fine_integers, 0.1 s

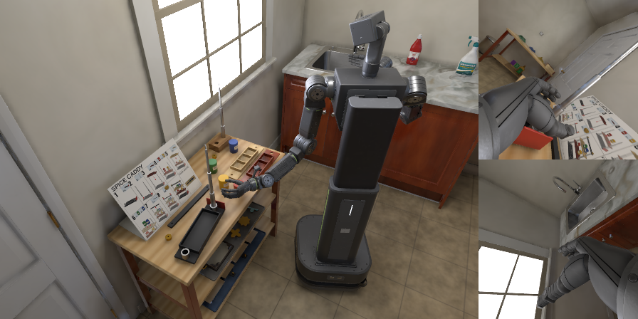R 486 -10 493, 34 93 9, 87 -28 -41, 81, tips 13 -10 103, 18 89 104, 3 90 105, -11 90 102, -24 88 86. L -213 616 153, 13 99 8, 99 -13 -6, 56, tips 12 -5 105, 18 -73 106, 3 -74 105, -10 -74 102, -23 -75 91. Base. Camera -1271 409 1217, 76 10 -64, 9 -99 -4
48554,-976,49257,-14748,-6211,-11985,8060,1253,-1035,10329,1775,8898,10427,330,8962,10528,-1055,8990,10218,-2365,8785,8576,-21276,61620,15303,-12672,-10452,-13001,5589,1211,-506,10458,1757,-7329,10575,343,-7381,10487,-1029,-7404,10243,-2329,-7537,9129,0,0,0

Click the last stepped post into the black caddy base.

48635,-975,49224,-14737,-6212,-11983,8060,1252,-1034,10330,1776,8898,10428,330,8961,10529,-1056,8989,10218,-2365,8784,8576,-15276,61778,18755,-11428,-10238,-12675,5568,1217,-514,10460,1752,-7237,10541,340,-7375,10491,-1017,-7368,10162,-2331,-7552,9125,2,3,-3
